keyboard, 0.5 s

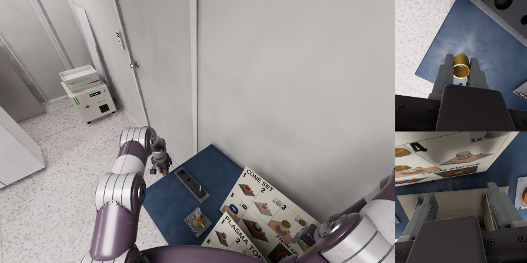R 387 734 152, -1 100 1, 66 1 -75, 75. L -186 830 537, 0 100 1, 90 1 -43, 23. Base. Camera 957, 0 70 72, 100 0 0

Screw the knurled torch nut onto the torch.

R> d68 f30 s92 z4 L> x23
